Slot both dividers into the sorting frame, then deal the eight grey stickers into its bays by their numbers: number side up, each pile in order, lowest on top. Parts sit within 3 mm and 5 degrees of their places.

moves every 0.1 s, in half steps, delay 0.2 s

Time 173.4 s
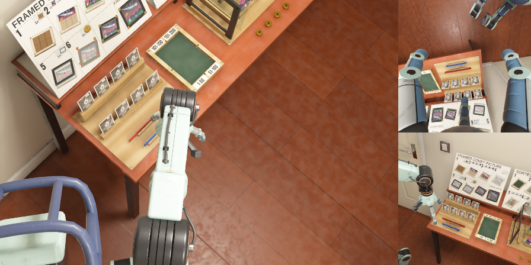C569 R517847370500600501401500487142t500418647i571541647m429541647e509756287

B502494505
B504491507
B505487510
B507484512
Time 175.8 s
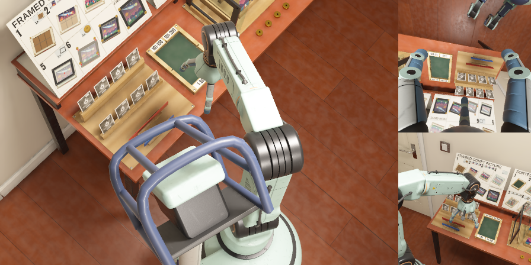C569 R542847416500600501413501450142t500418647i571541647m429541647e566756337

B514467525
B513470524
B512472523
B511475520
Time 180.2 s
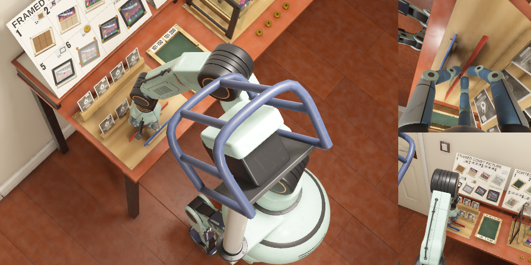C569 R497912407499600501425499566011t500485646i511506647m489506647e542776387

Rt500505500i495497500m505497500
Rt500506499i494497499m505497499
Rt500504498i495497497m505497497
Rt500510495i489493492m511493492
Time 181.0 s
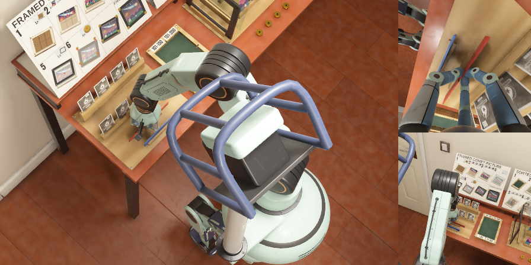C569 R497910407499600501425498566000t500490646i505504646m494504646e542776387

R500476500
hold
R500496500
hold
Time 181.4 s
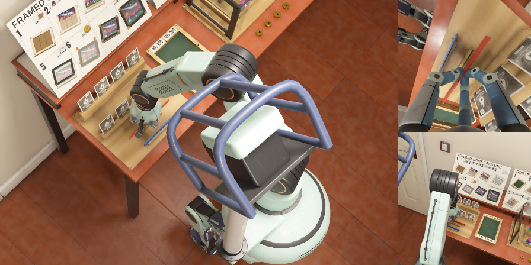C569 R498906407499600501425499566000t500490646i505504646m494504646e545773385

hold
R512482513500510500500
R524464529500522500500
R539448546497532500500
R546442558497540500500
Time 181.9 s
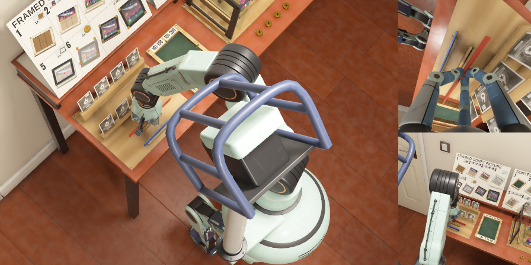C569 R501901411499600501432499574000t500490646i505504646m494504646e549771385

R546446568497548500500
R542458573497550500500
R538474577497552500500
R534488579498552497500
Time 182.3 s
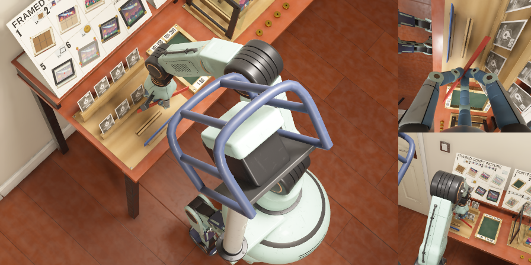C569 R511890426498600499462501593000t500490646i505504646m494504646e558767386

R529500578498550497500
R526508581499552498500
R524514582497552500500
R523518580497550500500
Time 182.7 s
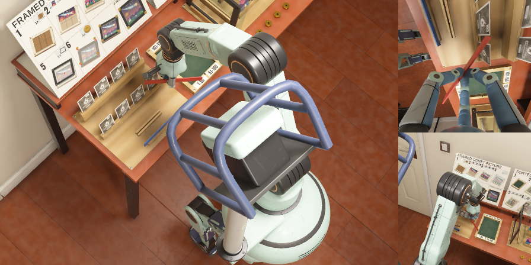C569 R517890441498600497496503600000t500490646i505504646m494504646e559770393

R523522580499552498500
R525528576499550498500
R522534569500546500500
R520540560500542500500
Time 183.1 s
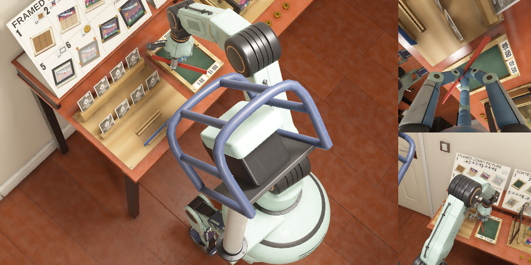C569 R522895458497600495534506594000t500490646i505504646m494504646e558777404

R518546551500538500500
R517548542500534500500
R513540530500524500500
R507530520500516500500
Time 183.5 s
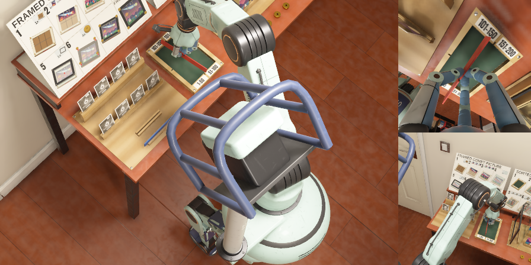C569 R526904470496600495560507580000t500490646i505504646m494504646e558785414

R504516509500508500500
hold
hold
hold
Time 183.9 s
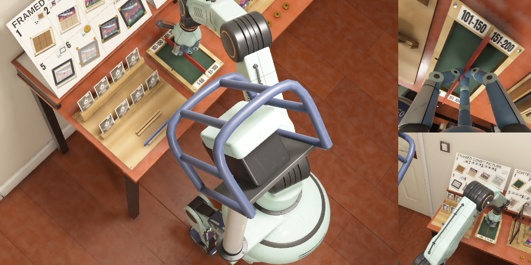C569 R527909472495600494565507575000t500490646i505504646m494504646e557788417

R498504501502500499500
R500506503502500496500
R501506502
hold
hold
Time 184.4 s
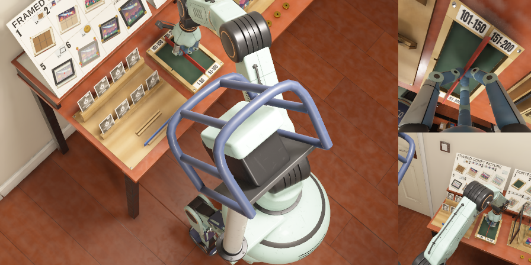C569 R527909473497600495565505575000t500490646i505504646m494504646e557789417

hold
hold
R502504499498500501500
R503508500
R501512502
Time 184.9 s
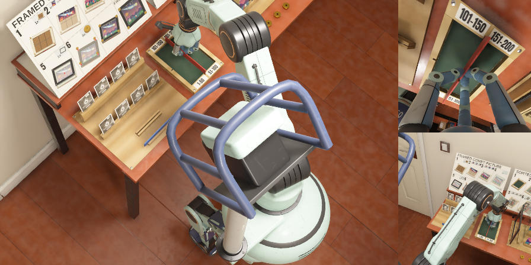C569 R527910472497600495565506575000t500490646i505504646m494504646e557789417

R500512500
R500510500
R500510500
R500510500
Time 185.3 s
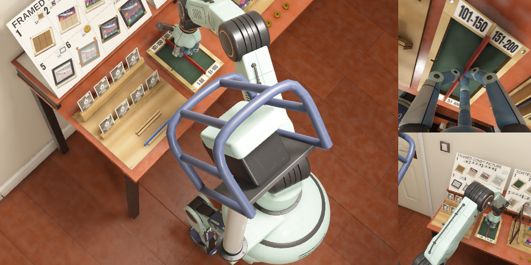C569 R528912473496600495565506575000t500490646i505504646m494504646e556790419

R500508500
hold
hold
Rt500512494i486492491m514492491
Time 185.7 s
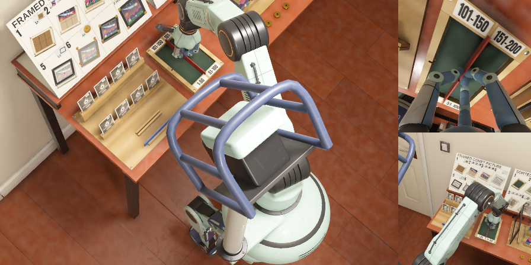C569 R528914473496600495565506575000t500490646i505504646m494504646e556791419

Rt500504498i495497497m505497497
Rt500499500i501500500m499500500
Rt500497500i503501500m497501500
Rt500495500i504502500m496502500
hold
Rt500498500i503502500m497502500
Rt500501500i503501500m497501500
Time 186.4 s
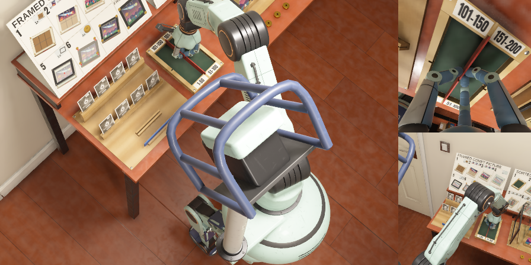C569 R528914473496600495565506575008t500486647i509506646m491506646e556791419

R500496500t500498500i505502500m495502500
R499474498500498500500
R498448494500496500500
R494424482500490500500
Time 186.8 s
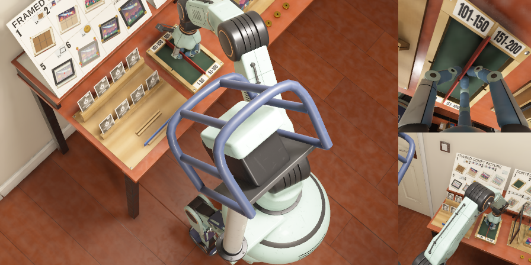C569 R528913472496600495565506575015t500484647i513508646m487508646e557790418

R490412470500482500500
R488408457500476500500i501501501
R484414445503468500500i501500500
R477436430503458500500i501500500
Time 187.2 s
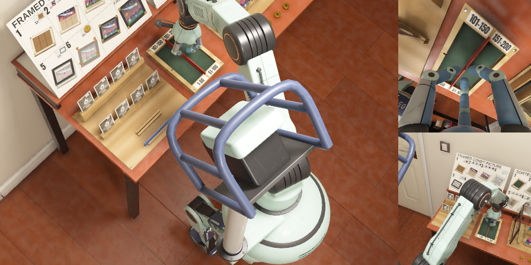C569 R526894467497600495556506583019t500482647i515509646m485508646e560779408

R473458418500450500500
R472480413500446500500
R471492412503442500500
R472498409503444500500
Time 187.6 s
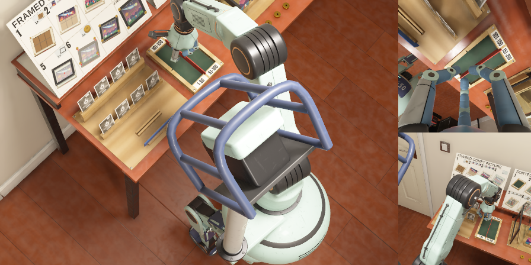C569 R521884452498600497528504596019t500482647i516509646m485509646e562770394

R472500409500444500500
R472502409500442500500
R472506409501444502500
R470514407501444502500
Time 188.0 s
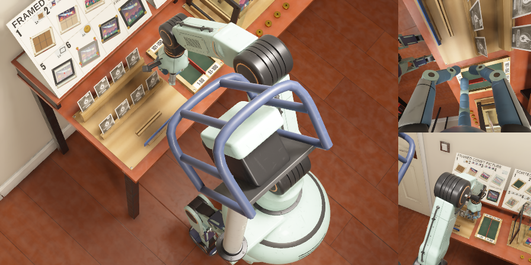C569 R515884433499600498486502599019t500482647i516509646m485508646e562765385

R472526409500446500500
R472540413500452500500
R475552416501456502500
R478562427501462502500
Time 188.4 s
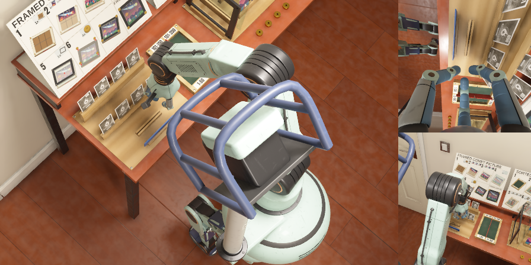C569 R508888413500600500447500585019t500482647i516509646m485508646e560764380

R480564437500470500500
R486550455498480501500
R492532473500488503500
hold
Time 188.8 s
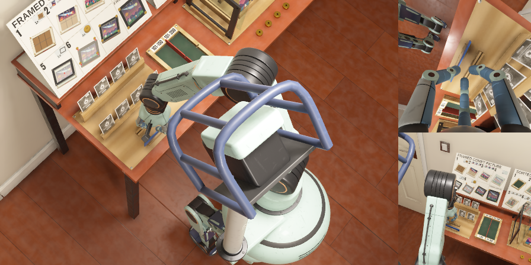C569 R503902397500600501426499567019t500482647i516509646m485508646e551768379

R500504497
hold
hold
R500512500
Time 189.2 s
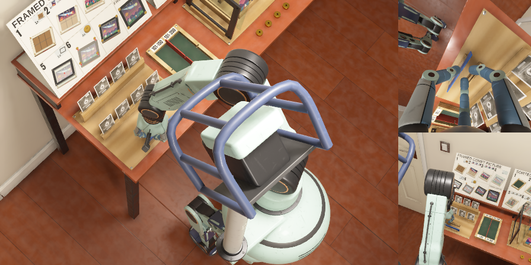C569 R503904395499600501425498566019t500482647i516509646m485508646e550769380

R498526501
R498532501
R498530501t500505500i496498500m504498500
R500526500
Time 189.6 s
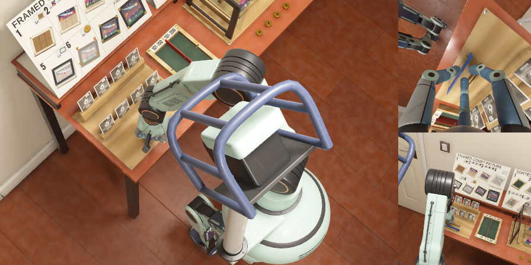C569 R503908395499600501425499566019t500482647i516509646m485508646e546771381

R500520500t500506500i496498500
Rt500505500i496498500m504498500
Rt500505500i496498500m504498500
R500500500t500501500i495497500m504498500
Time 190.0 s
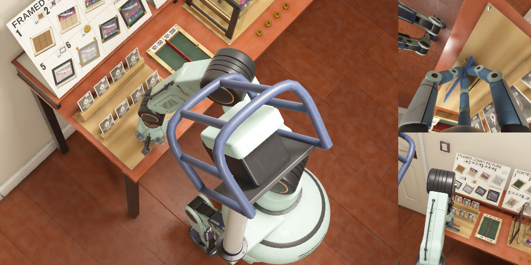C569 R503913395499600501425499566010t500488647i512507647m488507646e543774382

Ri495497500m499500500
Rt500502499i499499499m501499499
R500498500t500509496i493495495m507495496
R500484500t500515492i487491490m515491491
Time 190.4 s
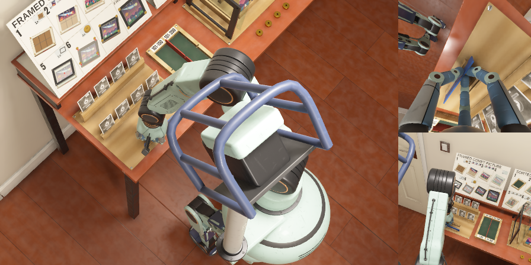C569 R503913395499600501425498566006t500489647i508506648m490506647e543774382

R500470500t500517490i482488487m518488487
R500470500t500516491m516489488
R500478500
R500486500
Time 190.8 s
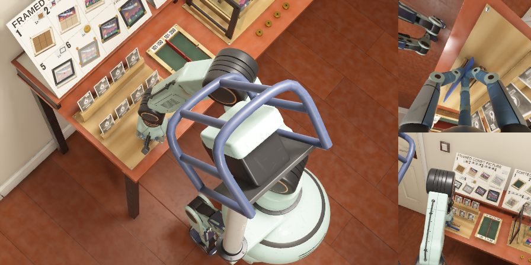C569 R503908395498600501425498566000t500492646i506505645m494505645e547771381

hold
R500500500
hold
R502500503
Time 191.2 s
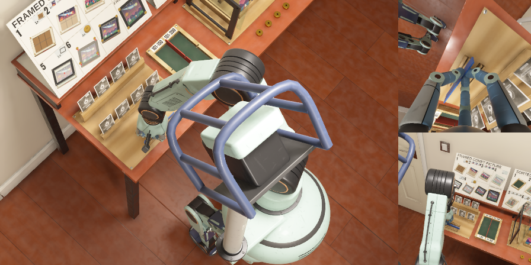C569 R503906395499600501425498566000t500492646i506505645m494505645e548770380

R514496519
R529492538500500497500
R543490560
R548488577500500497500
R544490589499500496500
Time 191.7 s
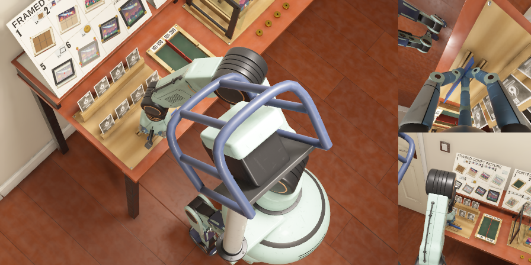C569 R507905401499600501425499566000t500492646i506505645m494505645e551769383

R536492595
R526496598500500497500
R519498598
R514500602502500496500
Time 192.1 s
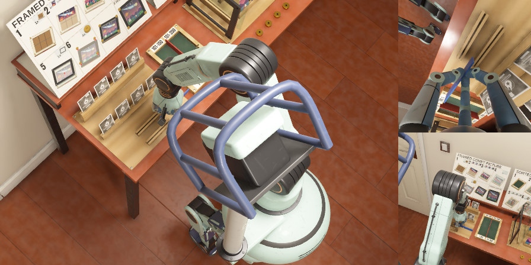C569 R516903420501600500425501566000t500492646i506505645m494505645e555770390

R512502603
R513504600500500497500
R514504599500500497500
R513508588502500496500
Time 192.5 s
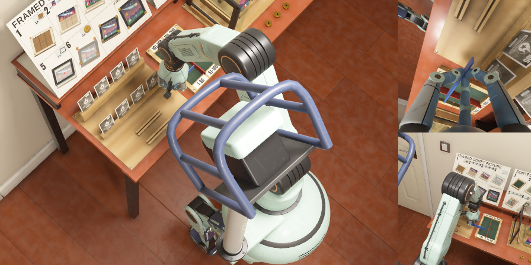C569 R519903442503600500425502566000t500492646i506505645m494505645e554776400

R514512572
R511514552
R509512536502500499500
R506506518
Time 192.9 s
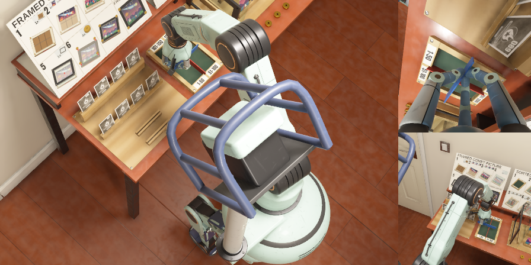C569 R523905460505600500425504566000t500492646i506505645m494505645e554782409

hold
hold
hold
R498502501
